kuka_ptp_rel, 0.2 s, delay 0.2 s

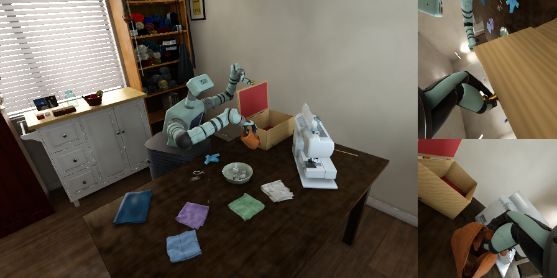R joints 107 79 -62 110 109 -61 32, 600 -131 216, 15 15 -98, 69 69 21, 6, tips 10 31 103, 17 49 104, 4 51 105. L joints 48 83 38 114 134 -89 -39, 496 320 394, 91 -5 -41, 3 100 -6, 1, tips 13 -30 104, 14 -50 105, 5 -38 53. Torso joints 78. Base. Camera 891 -1321 845, -38 80 -47, 92 39 -8

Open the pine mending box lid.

R: GRIP(0.0)
L: PTP_REL {A1 -0.65, A2 -0.88, A3 1.34, A4 0.58, A5 0.07, A6 -0.40, A7 0.08}
L: GRIP(0.2)
